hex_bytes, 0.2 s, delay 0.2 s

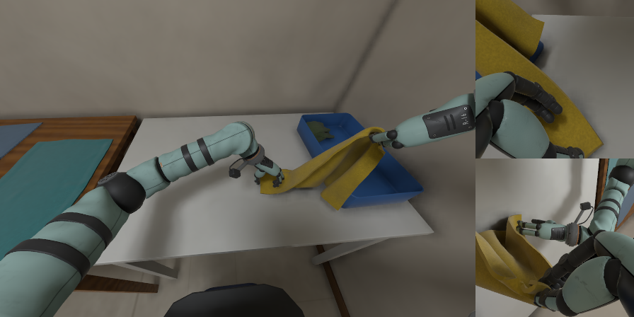R 285 202 234, 15 71 69, -94 32 -13, 0, tips 12 29 105, 18 41 105, 6 42 106. L 103 443 279, 2 100 0, -99 2 12, 41, tips 13 -12 105, 17 -66 105, 3 -65 105. Base. Head -6 37. Camera 494, 1 76 65, 100 -2 0

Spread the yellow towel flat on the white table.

800800800800800800FFF8008008008008008008008008007D88058BD84F7FC81D7F8800800800800800800800800800800800800800800
